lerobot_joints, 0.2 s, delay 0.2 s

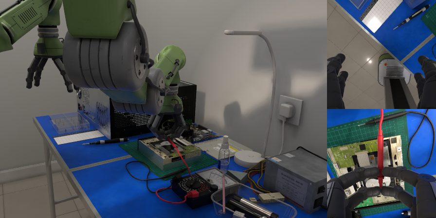R joints -3 12 37 53 134 131 7, 562 -171 71, -4 2 -100, -62 78 4, 3, tips 19 -10 130, 18 9 130, -18 6 129, -18 -10 129. L joints -1 -16 94 38 113 156 -156, 498 191 232, 0 0 -100, 0 -100 0, 126, tips 18 74 147, 18 -74 147, -18 -74 147, -18 74 147. Torso joints 659. Camera -286 -393 428, 93 25 -28, 27 -96 2
{"right_j1.pos": -2.6, "right_j2.pos": 11.8, "right_j3.pos": 36.8, "right_j4.pos": 53.2, "right_j5.pos": 133.7, "right_j6.pos": 130.8, "right_j7.pos": 6.8, "right_grip.pos": 2, "right_thumb_x.pos": 18.7, "right_thumb_y.pos": -10.2, "right_thumb_z.pos": 130.4, "right_index_x.pos": 18.4, "right_index_y.pos": 8.7, "right_index_z.pos": 130.4, "right_middle_x.pos": -18.4, "right_middle_y.pos": 6.0, "right_middle_z.pos": 128.7, "right_ring_x.pos": -18.4, "right_ring_y.pos": -9.6, "right_ring_z.pos": 128.6, "left_j1.pos": -1.0, "left_j2.pos": -16.0, "left_j3.pos": 94.0, "left_j4.pos": 37.8, "left_j5.pos": 112.9, "left_j6.pos": 156.1, "left_j7.pos": -156.1, "left_grip.pos": 100, "left_thumb_x.pos": 18.4, "left_thumb_y.pos": 74.0, "left_thumb_z.pos": 146.6, "left_index_x.pos": 18.4, "left_index_y.pos": -74.1, "left_index_z.pos": 146.5, "left_middle_x.pos": -18.4, "left_middle_y.pos": -74.1, "left_middle_z.pos": 146.5, "left_ring_x.pos": -18.4, "left_ring_y.pos": 74.1, "left_ring_z.pos": 146.5, "t1.pos": 659.2}

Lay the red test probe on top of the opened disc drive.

{"right_j1.pos": -3.8, "right_j2.pos": 23.2, "right_j3.pos": 24.9, "right_j4.pos": 51.3, "right_j5.pos": 137.3, "right_j6.pos": 124.0, "right_j7.pos": 44.2, "right_grip.pos": 0, "right_thumb_x.pos": 18.6, "right_thumb_y.pos": -7.5, "right_thumb_z.pos": 128.7, "right_index_x.pos": 18.4, "right_index_y.pos": 3.9, "right_index_z.pos": 127.9, "right_middle_x.pos": -18.4, "right_middle_y.pos": 3.8, "right_middle_z.pos": 127.6, "right_ring_x.pos": -18.4, "right_ring_y.pos": -7.6, "right_ring_z.pos": 127.7, "left_j1.pos": -1.0, "left_j2.pos": -16.0, "left_j3.pos": 94.1, "left_j4.pos": 37.8, "left_j5.pos": 112.8, "left_j6.pos": 156.1, "left_j7.pos": -156.2, "left_grip.pos": 100, "left_thumb_x.pos": 18.4, "left_thumb_y.pos": 74.0, "left_thumb_z.pos": 146.6, "left_index_x.pos": 18.4, "left_index_y.pos": -74.1, "left_index_z.pos": 146.5, "left_middle_x.pos": -18.4, "left_middle_y.pos": -74.1, "left_middle_z.pos": 146.5, "left_ring_x.pos": -18.4, "left_ring_y.pos": 74.1, "left_ring_z.pos": 146.5, "t1.pos": 659.2}
